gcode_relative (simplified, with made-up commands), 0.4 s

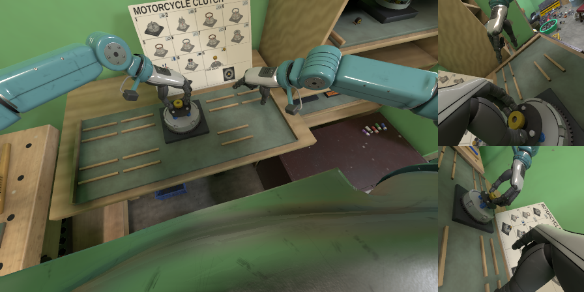R 469 -232 125, 32 1 -95, 67 70 23, 64, tips 15 -7 124, 15 100 125, 7 44 74. L 511 -1 116, 1 1 -100, -20 98 1, 34, tips 16 -22 125, 24 -71 126, 7 -71 125. Base. Camera 113 -19 531, 44 -14 -89, -29 -96 0

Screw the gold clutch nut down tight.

T1 G91 G1 X0.0 Y0.0 Z0.0 A0.0 B0.0 C0.0 S63.8
T2 G91 G1 X-0.7 Y-0.1 Z-0.3 A0.1 B0.1 C36.6 S33.8
